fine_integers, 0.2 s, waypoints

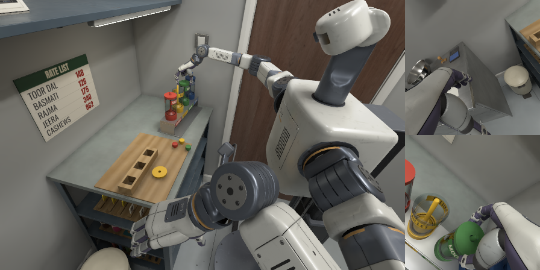R 528 -663 1087, 0 1 -100, 100 -9 0, 58, tips 14 9 124, 24 81 125, 8 82 125, -10 43 56, -22 42 51. L 398 312 1184, 0 0 -100, -100 0 0, 96, tips 15 12 123, 21 -106 124, 4 -106 125, -13 -107 122, -28 -104 102. Base. Camera 350 499 1589, 2 -79 -61, -99 -9 7
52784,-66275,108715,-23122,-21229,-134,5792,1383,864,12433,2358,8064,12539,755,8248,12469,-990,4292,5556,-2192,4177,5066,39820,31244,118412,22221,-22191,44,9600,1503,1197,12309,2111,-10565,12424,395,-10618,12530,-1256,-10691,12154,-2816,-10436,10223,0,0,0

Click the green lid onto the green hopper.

52739,-66391,110023,-23156,-21109,-43,4288,1744,4206,11856,2259,6376,12228,684,6724,12207,-1011,4232,5611,-2098,4000,5216,40021,31002,118479,22225,-22202,10,9600,1502,1195,12310,2112,-10563,12425,395,-10616,12531,-1257,-10692,12153,-2817,-10435,10223,2,33,-5
